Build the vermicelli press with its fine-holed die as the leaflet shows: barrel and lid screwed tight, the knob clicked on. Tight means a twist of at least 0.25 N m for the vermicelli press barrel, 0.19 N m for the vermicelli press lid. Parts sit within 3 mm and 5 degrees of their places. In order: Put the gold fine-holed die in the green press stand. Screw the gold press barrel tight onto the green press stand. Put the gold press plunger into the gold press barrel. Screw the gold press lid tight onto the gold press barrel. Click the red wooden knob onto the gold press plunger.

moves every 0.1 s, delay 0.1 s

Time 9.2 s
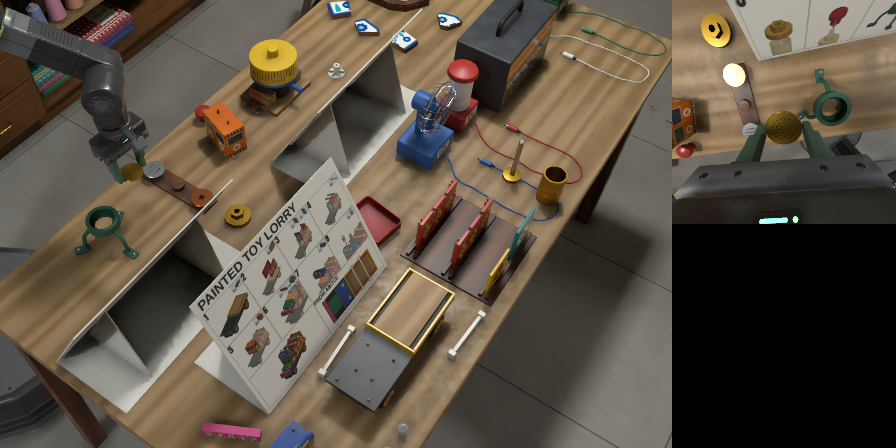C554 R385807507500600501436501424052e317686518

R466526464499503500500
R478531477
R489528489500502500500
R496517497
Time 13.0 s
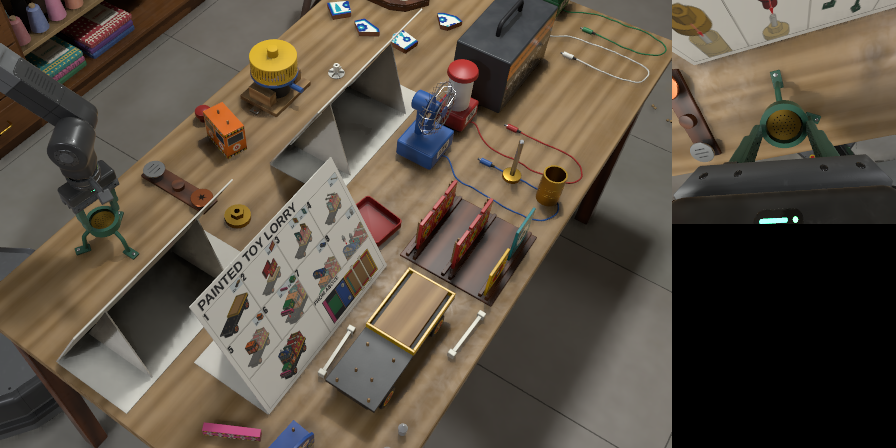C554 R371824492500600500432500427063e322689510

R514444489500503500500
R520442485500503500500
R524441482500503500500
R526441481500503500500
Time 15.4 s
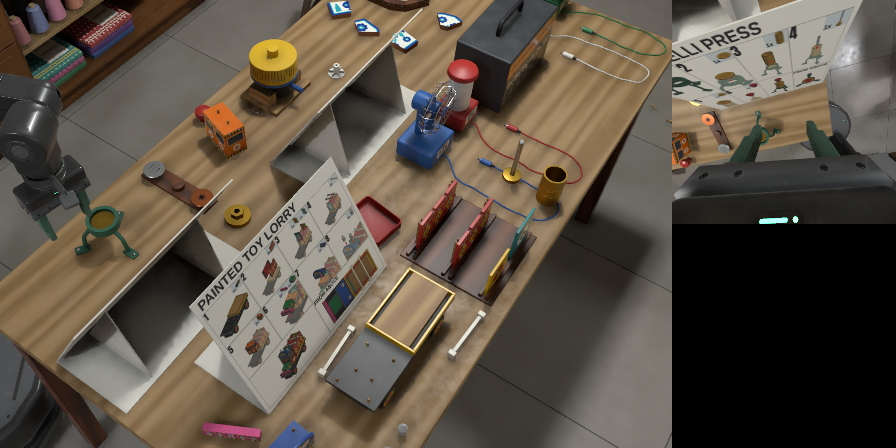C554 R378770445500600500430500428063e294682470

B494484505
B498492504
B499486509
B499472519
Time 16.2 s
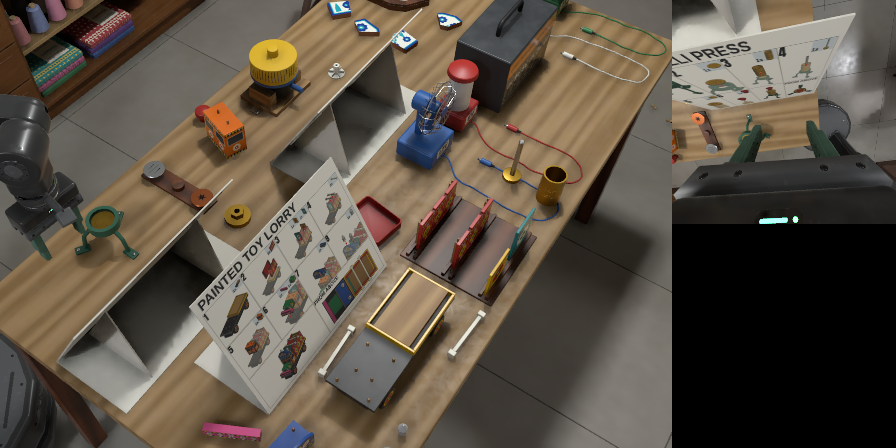C554 R378770436500600500438500421063e291682451

B498447536
B498456530
B499469521
B499485511
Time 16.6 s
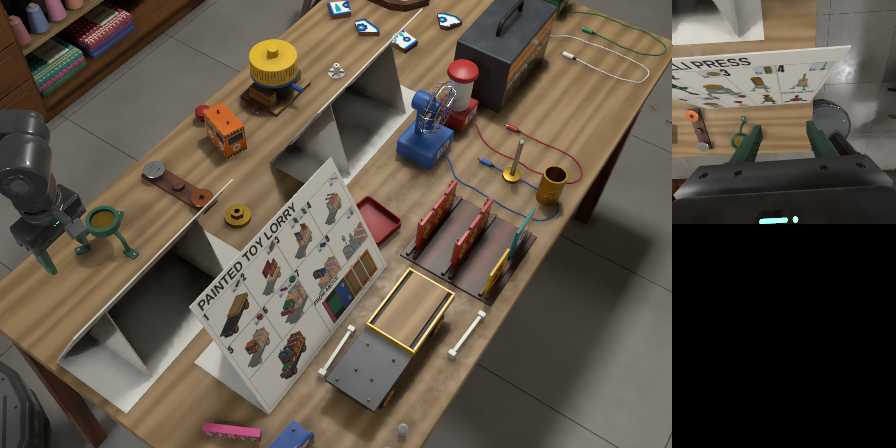C554 R381770430500600500446500416063e293682436

B500495503
B501497501
B502493503
B502488505
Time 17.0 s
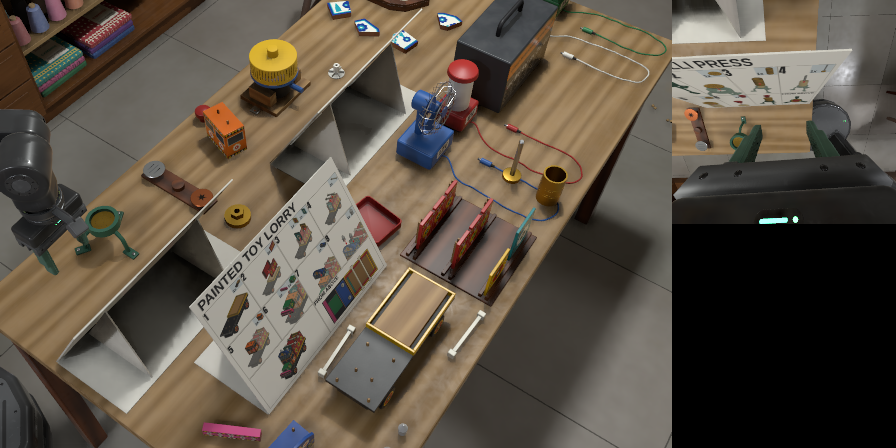C554 R382770430500600500448500415063e294681433

B503484506
B504481508
B505478510
B505474511
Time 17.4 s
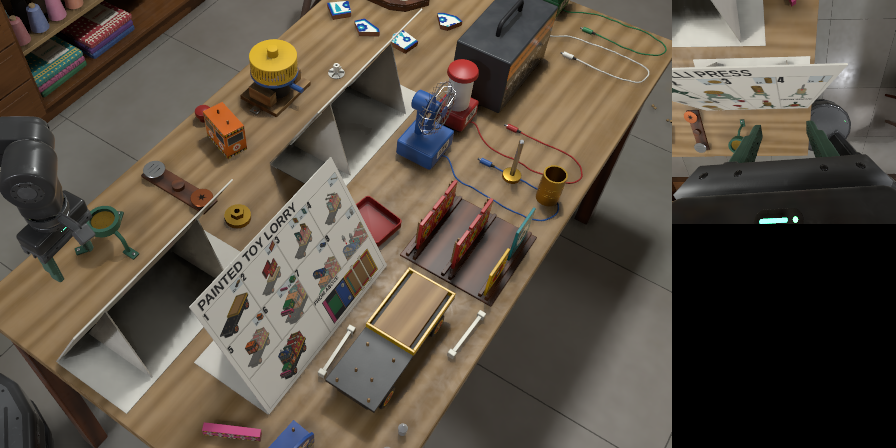C554 R385770426500600500449500414063e297682428

B506470513
B507467514
B508464516
B508460517
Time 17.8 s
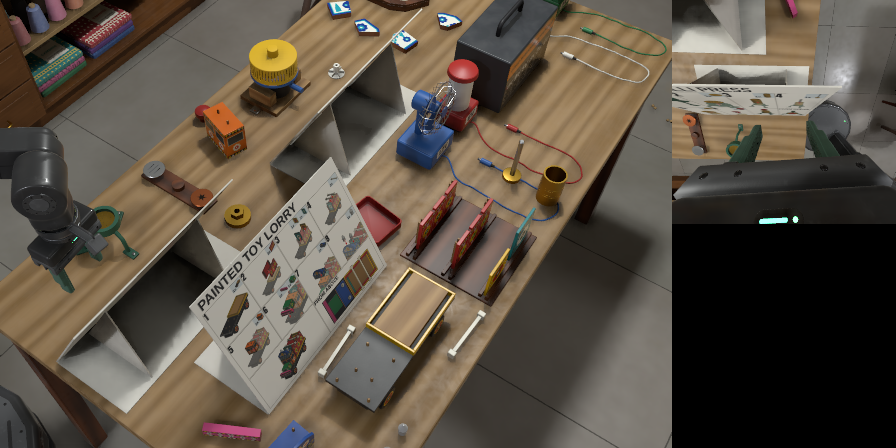C554 R391770420500600500453500412063e302682420

B509457518
B510454519
B511451521
B511449523
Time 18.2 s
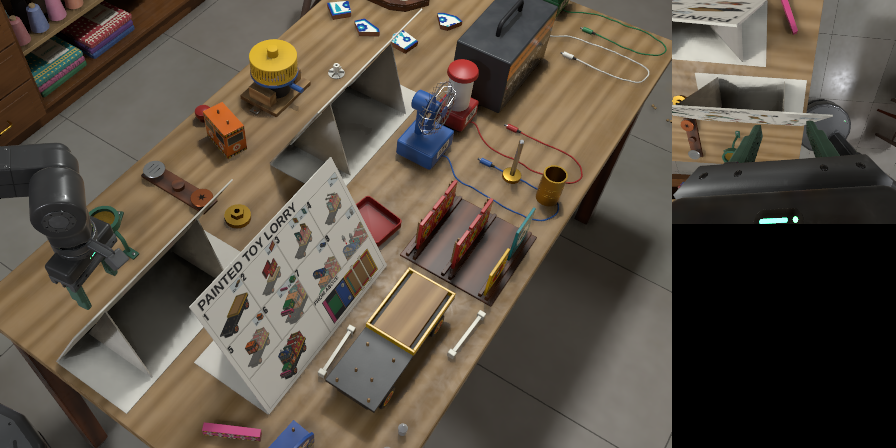C554 R399770412500600500458500409063e310682407

B512446524
B512443524
B513440525
B514439526
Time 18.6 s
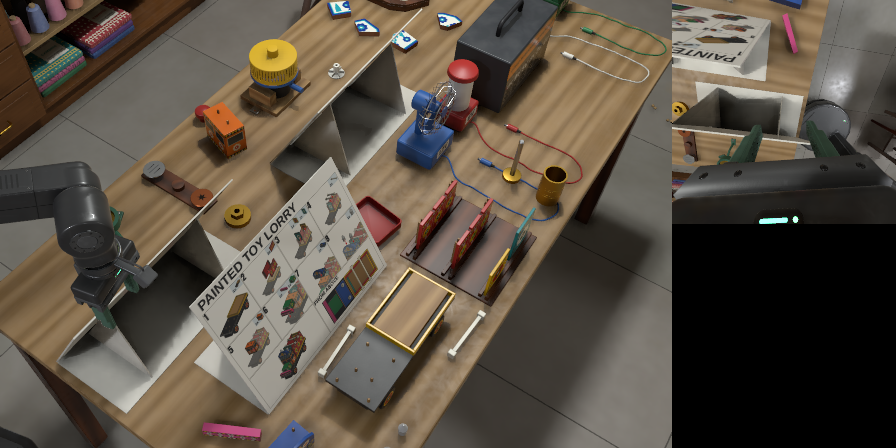C554 R411770403500600500464500407063e322682392

B515437528
B515435528
B515432529
B515430530
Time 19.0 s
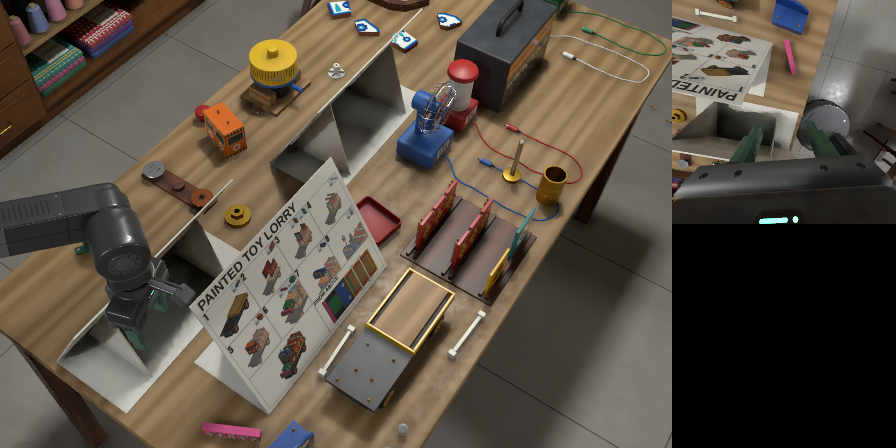C554 R423770395500600500471500404063e337682376

B516429531
B516429531
B517427531
B517426532
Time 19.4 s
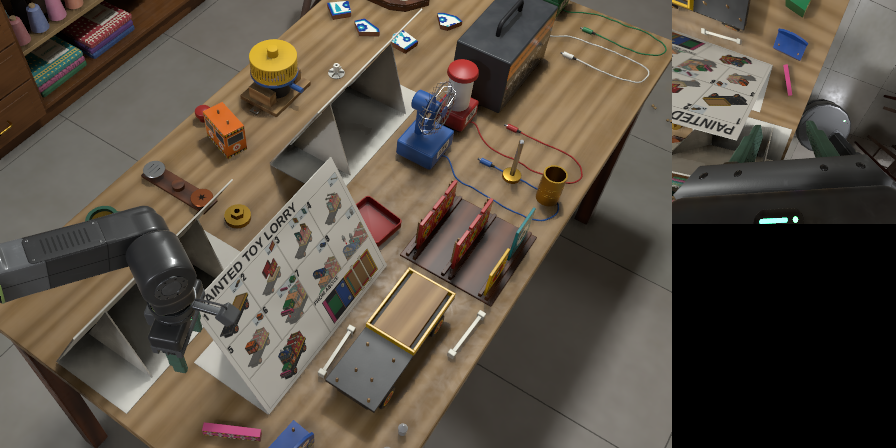C554 R441770384500600500481500402063e355682359

B517425532
B517425532
B517424533
B517424533
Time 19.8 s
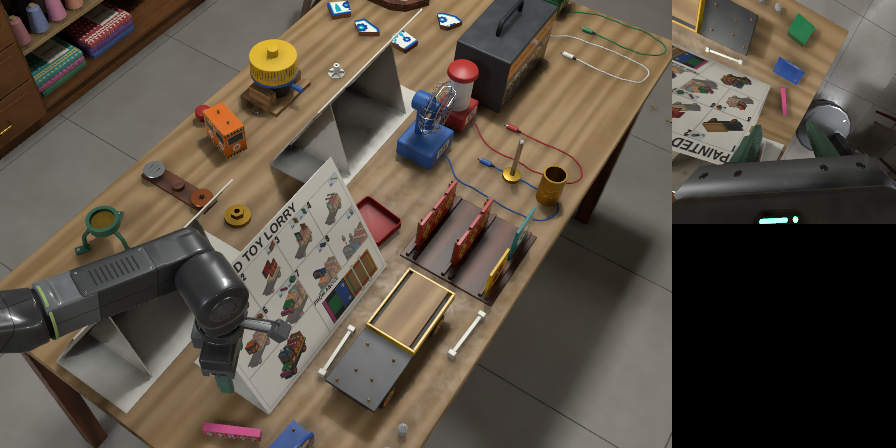C554 R457770377500600500489500401063e376682343

B517424533
B518424532
B518424533
B517425533
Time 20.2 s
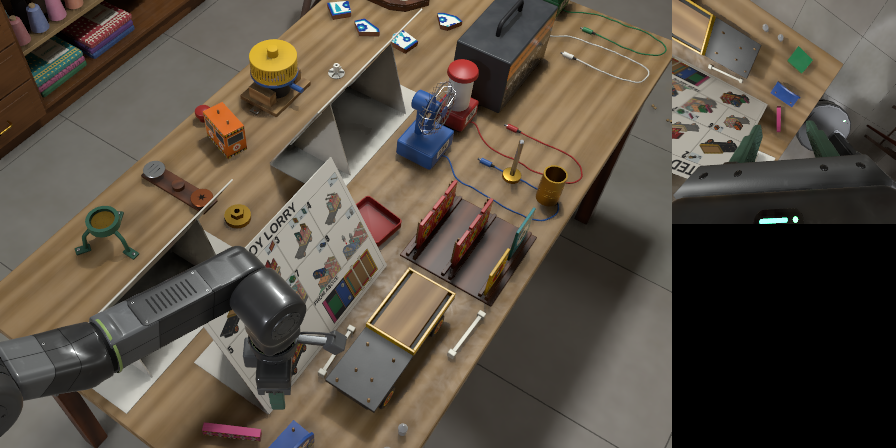C554 R476770370500600500499500400063e399682328

B517426532
B517426531
B516427531
B516429531
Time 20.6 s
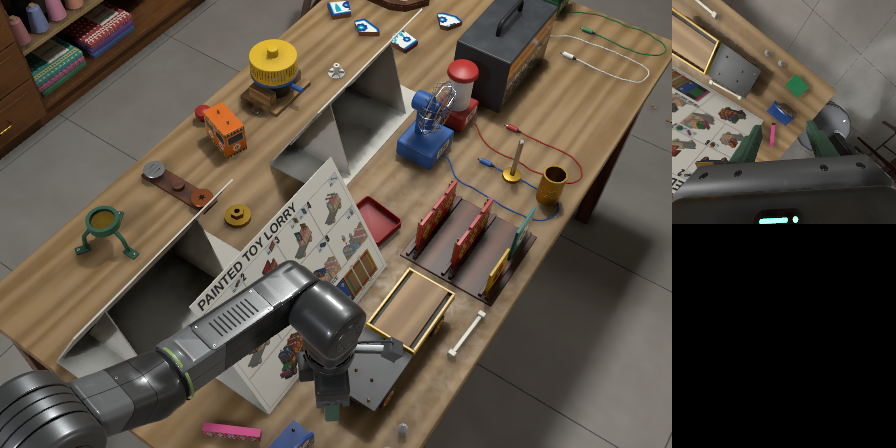C554 R498770366500600500510500400063e423682316

B516430530
B516431530
B515433529
B514435528
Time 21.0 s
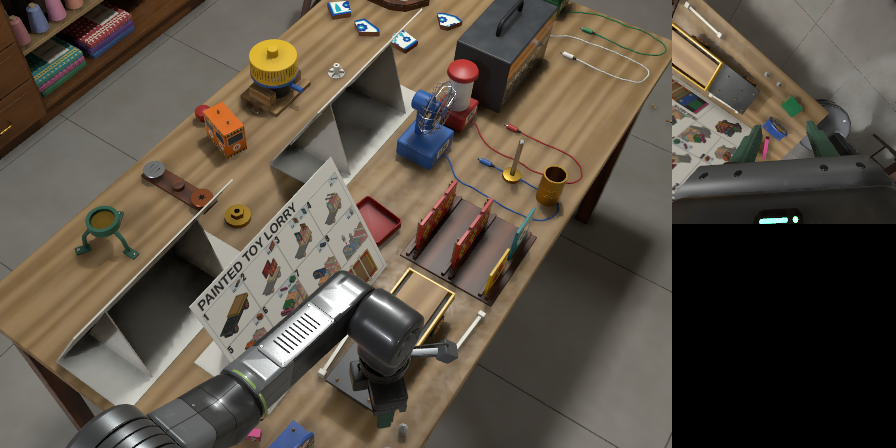C554 R517770363500600500519500402063e447682307

B514437527
B514440526
B513442525
B512444524
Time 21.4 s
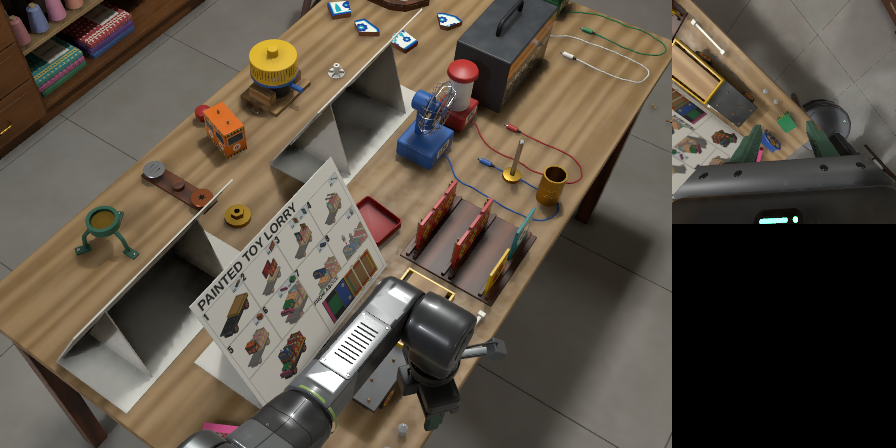C554 R531770362500600500525500403063e468682301

B511446523
B511449522
B510453521
B510456519
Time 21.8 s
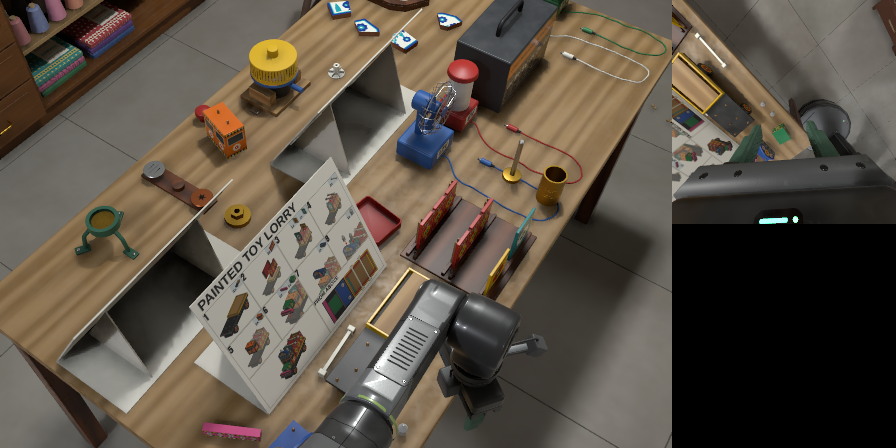C554 R546770362500600500532500405063e487682297

B509458518
B508461517
B507465515
B507468513
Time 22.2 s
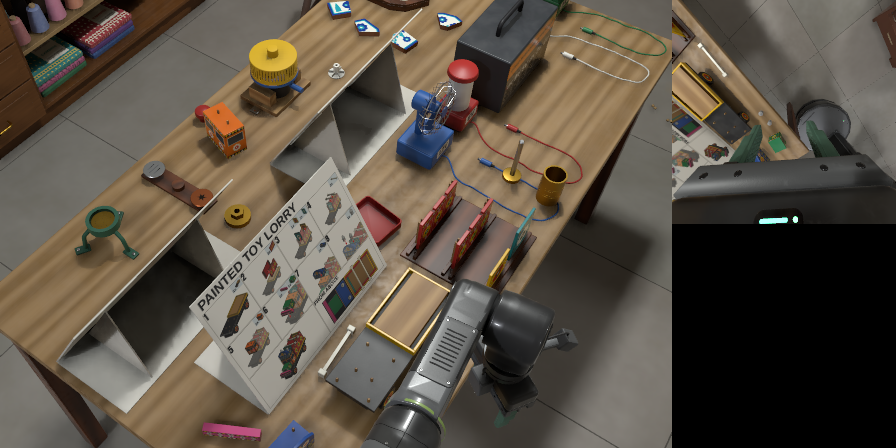C554 R557770364500600500537500407063e502682295

B506472512
B505475511
B505479509
B504482508
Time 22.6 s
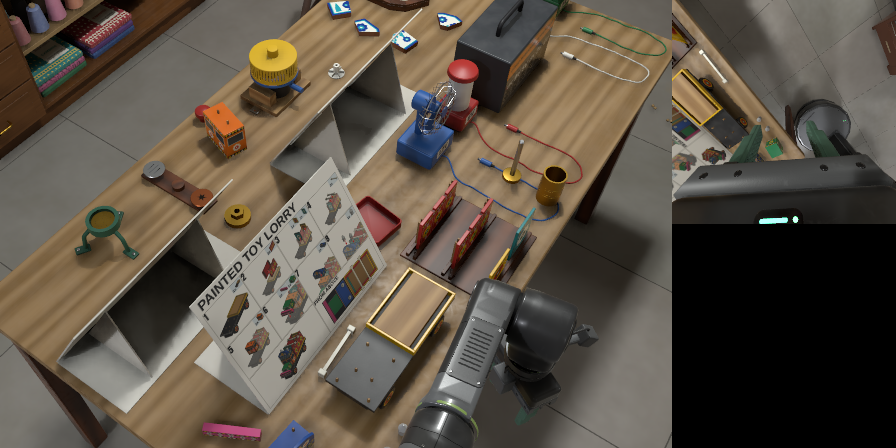C554 R565770365500600500541500409063e512682294

B503486506
B502490504
B501494502
B501497502
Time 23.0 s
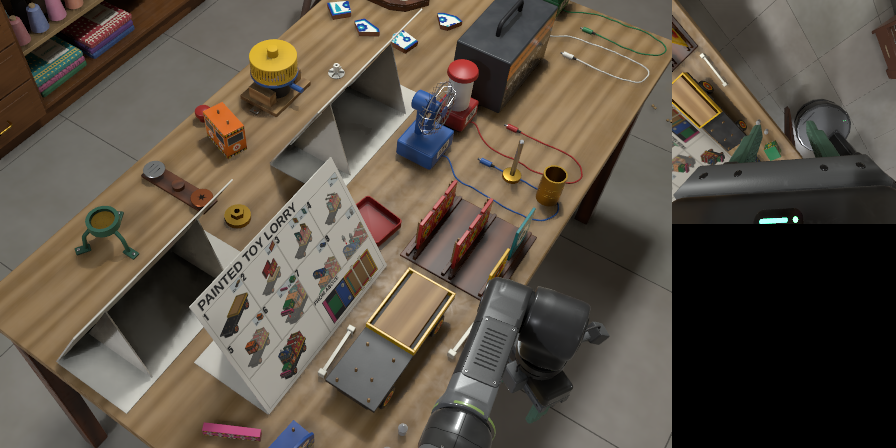C554 R568770365500600500542500409063e517681294

B503494505
B508485513
B515473524
B522463534
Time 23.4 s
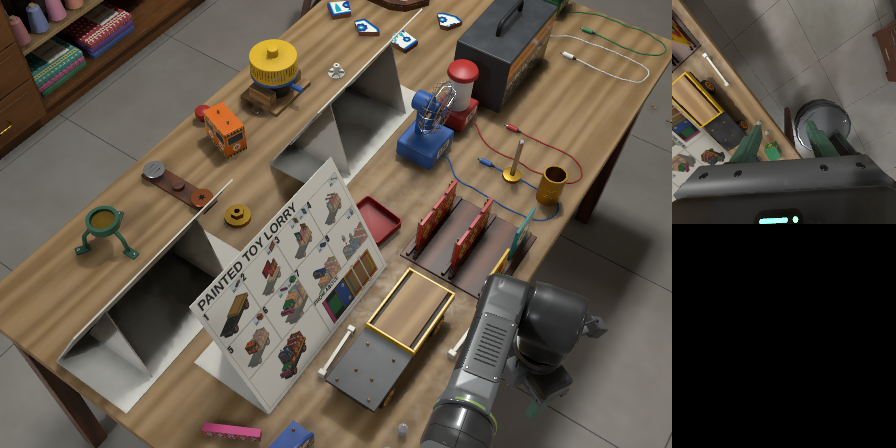C554 R568770367500600500544500410063e520682295

B528455541
B532450546
B533447550
B533446550
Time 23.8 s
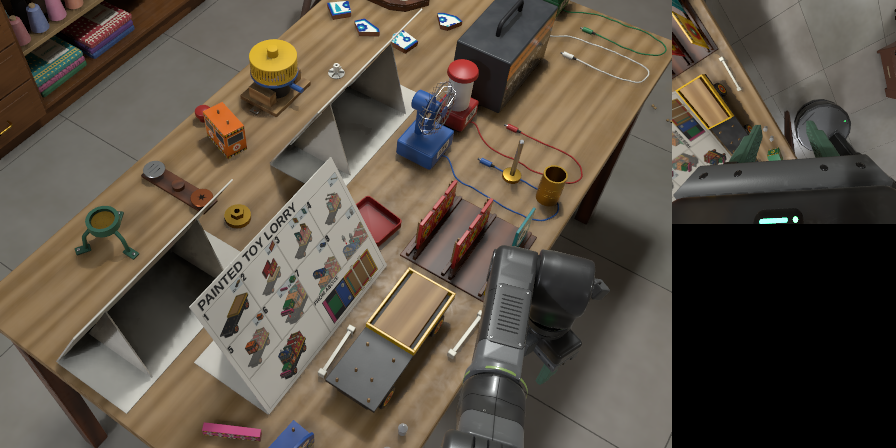C554 R573770380500600500554500416063e533682303

B532448548
B530453544
B525460538
B519469529
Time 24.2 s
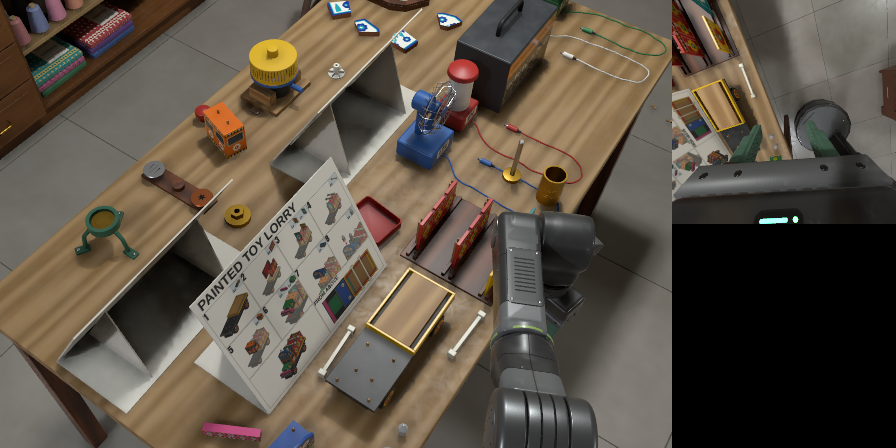C554 R577770399500600500567500425063e547682315

B512480519
B506491509
B504495503
B509492504
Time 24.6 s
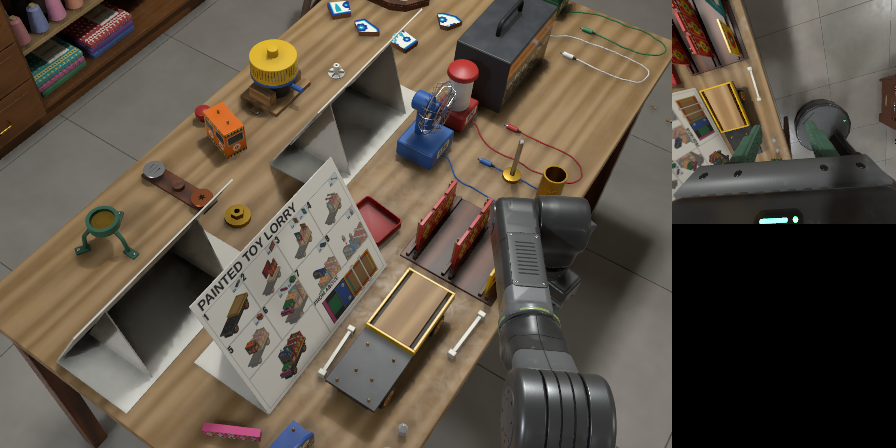C554 R577770405500600500570500429063e552681320

B517485508
B526478512
B533473515
B538468517
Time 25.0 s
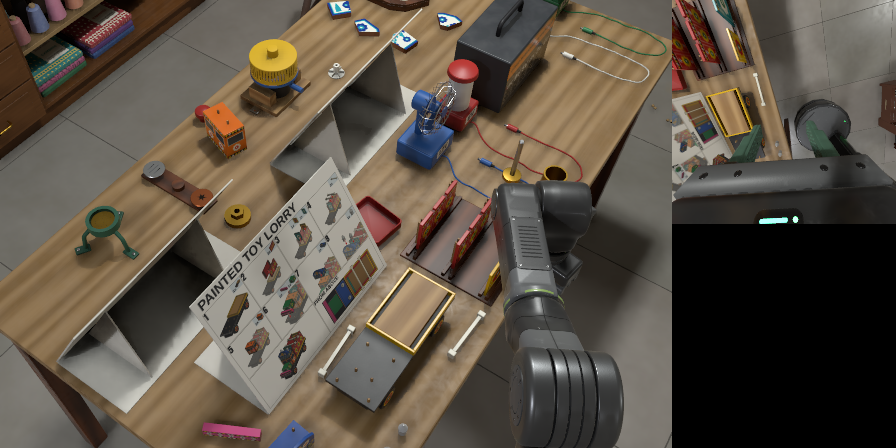C554 R580770414500600500572500431063e557682327

B543464520
B548460522
B551457523
B553456524
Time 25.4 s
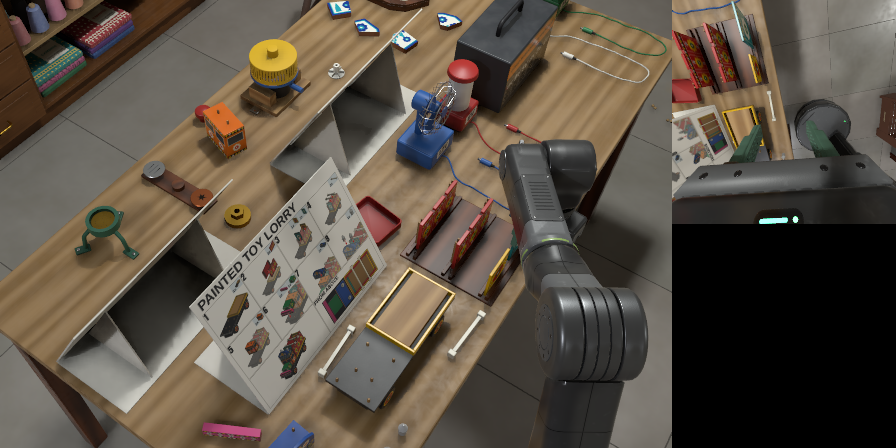C554 R585770435500600500576500435063e567682346

B553456525
B553456525
B552457524
B549460522
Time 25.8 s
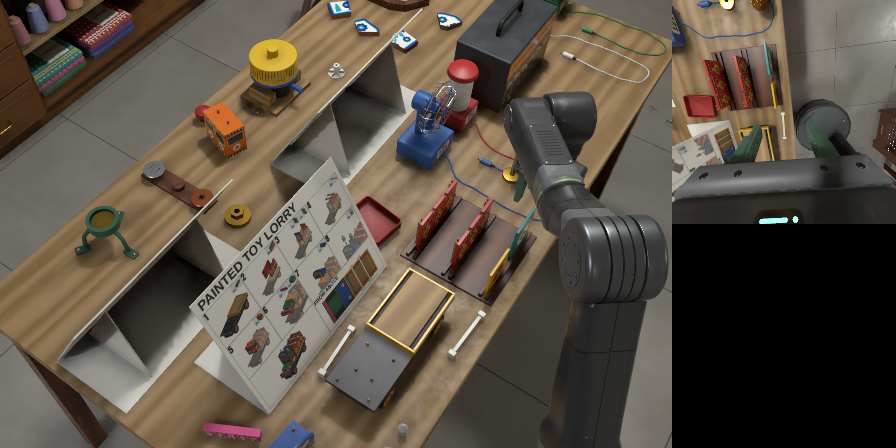C554 R590770457500600500580500440063e578682370

B544463520
B539467518
B534472516
B527477513
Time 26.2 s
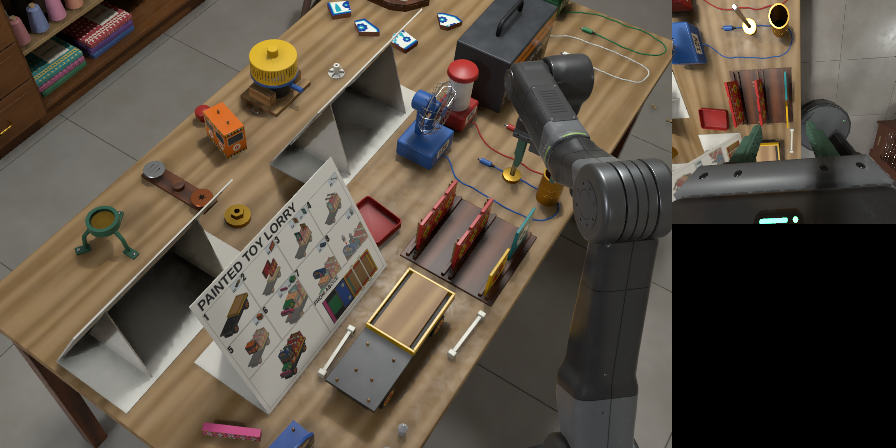C554 R593770481500600500584500446063e587681391

B520483509
B512490506
B505496502
hold
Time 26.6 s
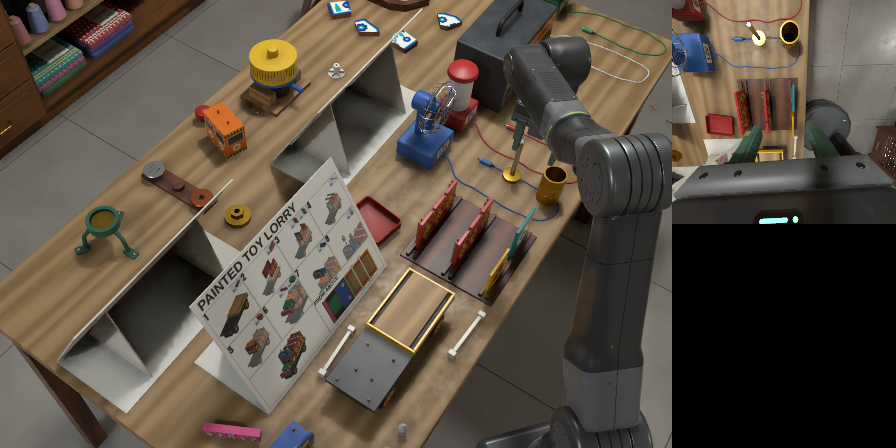C554 R593770490500600500585500448063e590681402

hold
hold
R501502502500502500511
R509511510500509500500
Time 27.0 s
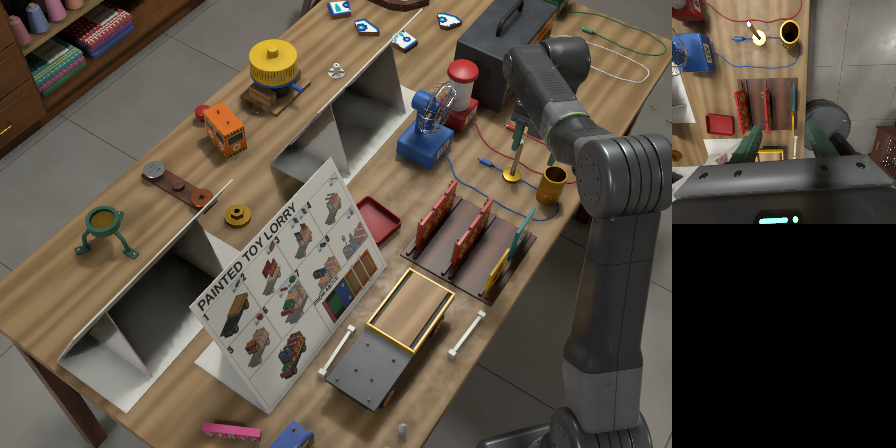C554 R593770490500600500585500447063e590681402

R518521519500518500500
R525531528500525500500
R528535532500528500500
R529536533501530500500
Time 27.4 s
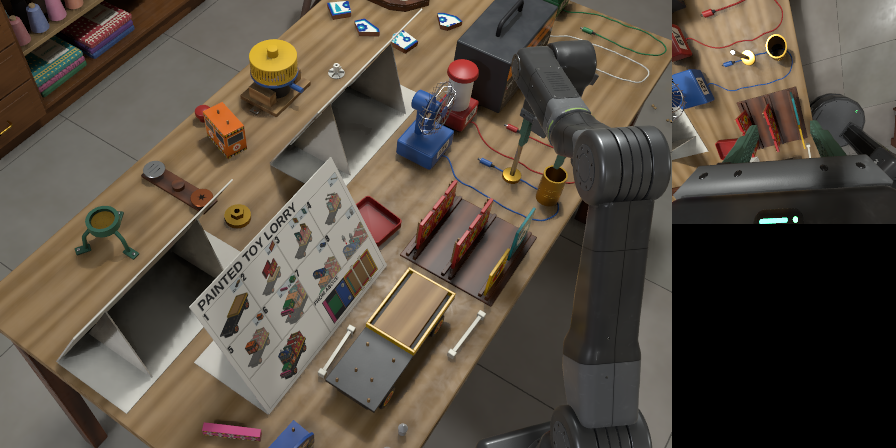C554 R600778497500600499571500429074e592687411

R529536532501530500500
R528537531501530500500
R527540531500530499500
R524542527500529499500
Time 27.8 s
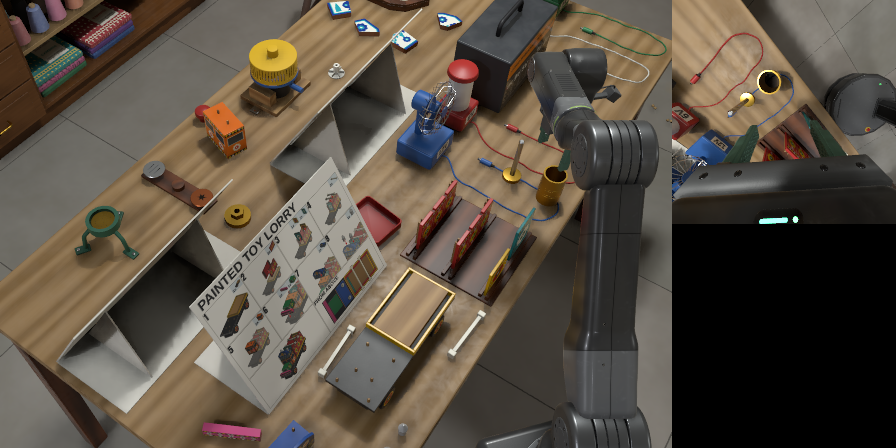C554 R614796513499600500528500404074e597700427

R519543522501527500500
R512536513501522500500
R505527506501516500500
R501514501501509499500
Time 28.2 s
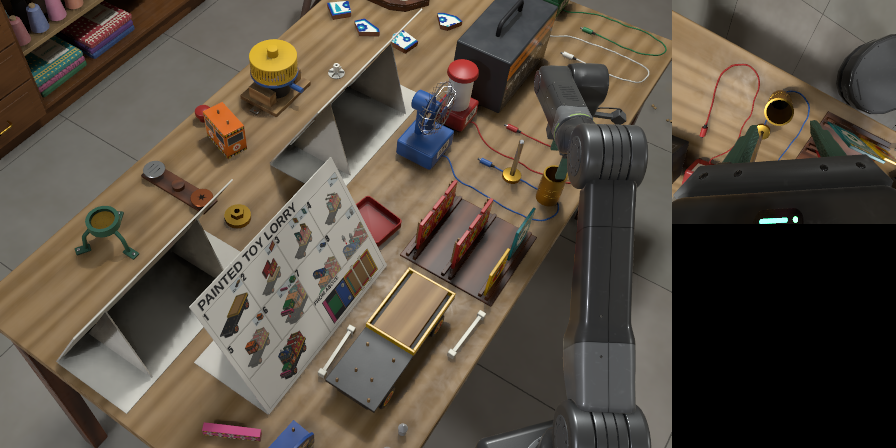C554 R621812521499600499495499400074e601715439

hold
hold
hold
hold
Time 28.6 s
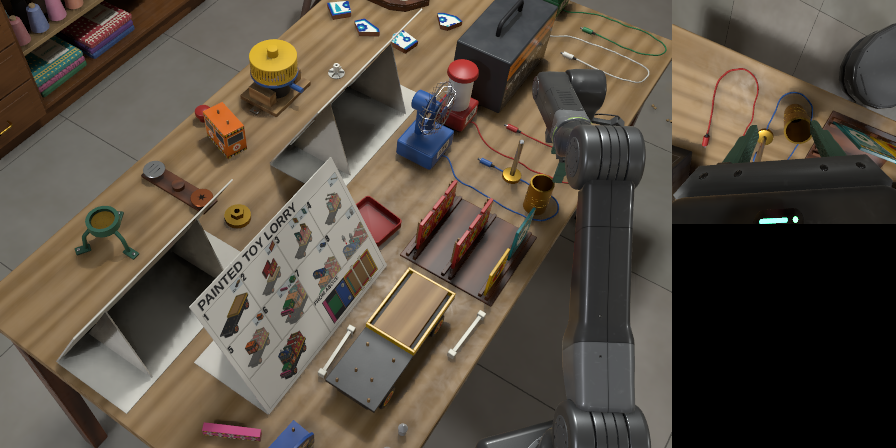C554 R621816522500600500487500401074e601717440

hold
hold
hold
R499499499
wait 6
R490499491500516500500
R481500484500531500500
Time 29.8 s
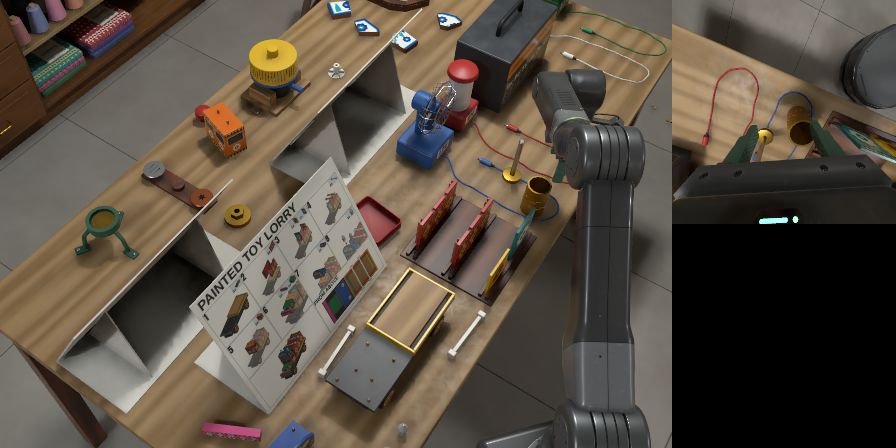C554 R621816522500600500487500401074e601717440

R479507482500533500500
R483518485500528500500
R490528491500517500500
R496533496
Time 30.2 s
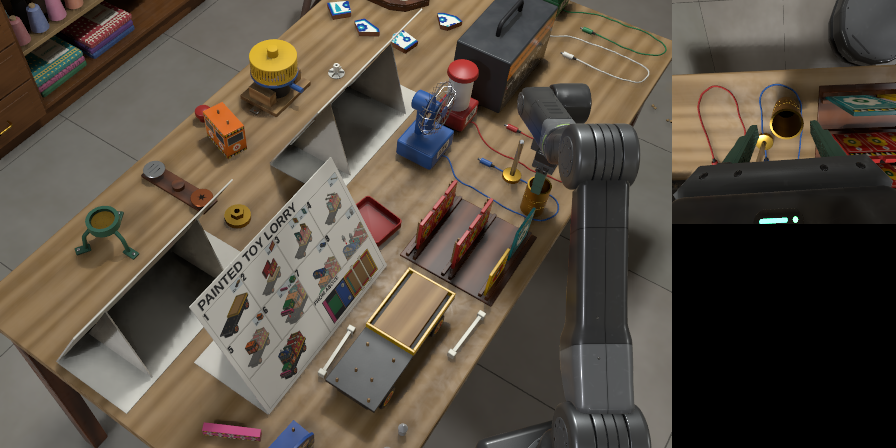C554 R613821515500600500443500418074e597713438

R500533499
R500528499
R500516499
hold
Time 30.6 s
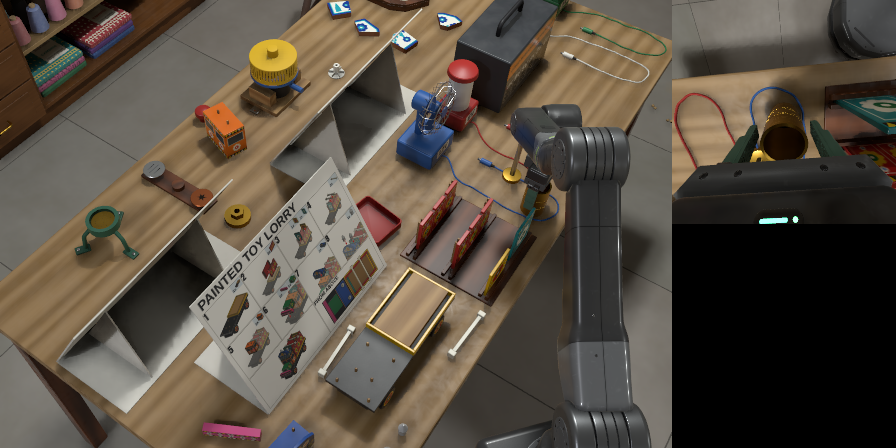C554 R613834515500600500442500419074e597719442

hold
hold
R499500499500500500473
hold
R500499499
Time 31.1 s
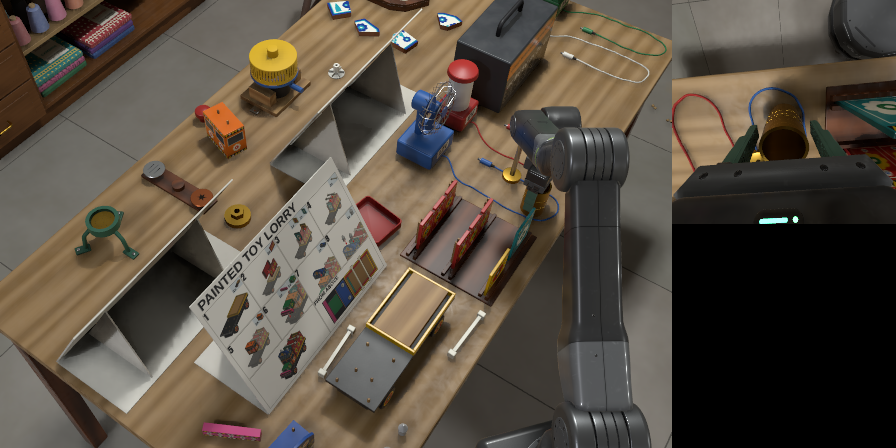C554 R613835515500600500442500419072e597720443

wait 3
R500499499500500500492
hold
hold
R500479499500497500500
R499459499500493500500
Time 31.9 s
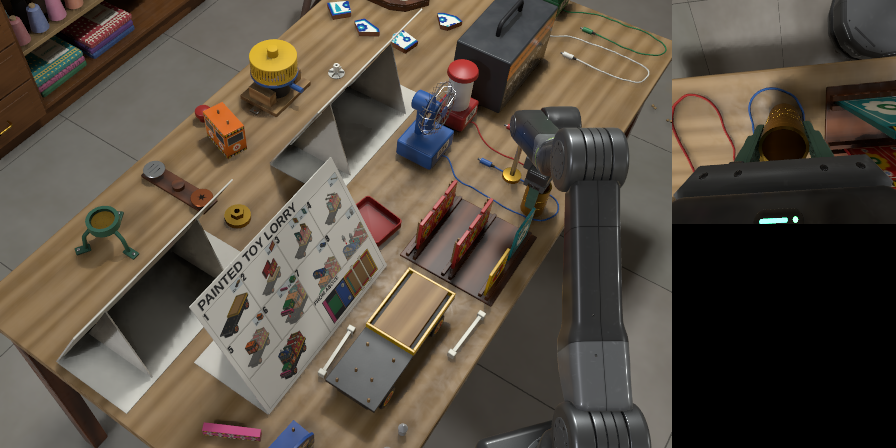C554 R613835515500600500442500418054e597720443

R498443498501486500500
R494440496500480500500
R485441491500477500500
R475446485500476500500
